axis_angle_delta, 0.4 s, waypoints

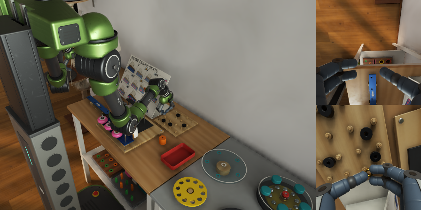R 597 -80 57, -1 2 -100, -96 26 2, 2, tips 0 -9 128, 12 10 131, -12 8 130. L 375 600 182, 0 -1 -100, 98 -20 0, 39, tips 0 28 129, 12 -27 131, -12 -27 131. Base. Camera -333 -908 960, 60 57 -56, 71 -71 3

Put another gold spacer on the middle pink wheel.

right position: 1.5 -3.0 0.7; rotation: -0.02 -0.04 -1.00 49.3; gripper: 0.0; thumb: 0.0 0.3 -0.1; index: 0.0 -0.2 -0.1; middle: 0.0 -0.1 -0.1
left position: 0.0 0.0 0.0; thumb: 0.0 -0.1 0.0; index: 0.0 0.0 0.0; middle: 0.0 0.0 0.0
base: 0.0 0.0 0.0
